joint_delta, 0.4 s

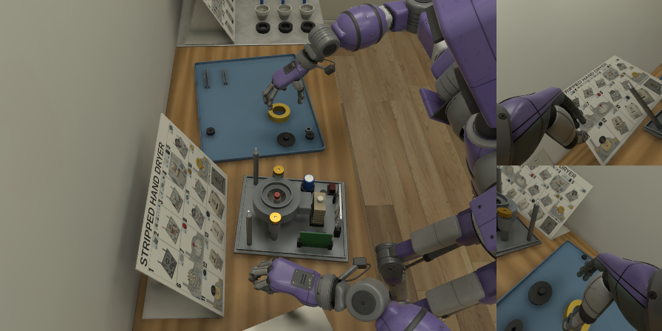R joints 143 93 -121 114 77 -48 16, 461 -398 111, -1 1 -100, 99 16 -1, 79, tips 15 0 125, 24 94 126, 7 94 125, -10 40 66. L joints 57 70 -37 128 22 -36 52, 546 204 172, 54 -20 -82, -77 28 -58, 12, tips 15 -33 124, 23 -60 125, 6 -60 125, -10 -40 66. Torso joints 392. Base. Camera 570 589 1027, 0 -63 -78, -100 1 -1

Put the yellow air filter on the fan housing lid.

R447472481336735580145507t500496500i500504500m500504500r500500499 L500500500500499499500500t500500500i500500500m500500500r500500500 B500500500
